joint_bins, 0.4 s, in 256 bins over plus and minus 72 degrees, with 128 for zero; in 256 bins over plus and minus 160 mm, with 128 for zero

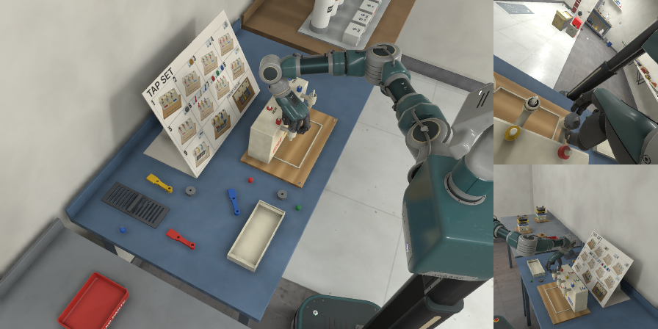R joints 51 78 -63 83 103 -110 -148, 351 -463 983, 0 0 -100, -89 45 0, 37, tips 15 21 124, 24 73 125, 7 73 125, -9 40 65, -21 39 60. Torso joints 799. Base. Camera 469 510 2042, 1 -60 -80, -99 -11 7

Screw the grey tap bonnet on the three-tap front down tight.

128 127 128 128 125 126 124 64 128 130 128 128 123 128 128 124 128 128 128 128 128 128 128 128 128 128 128
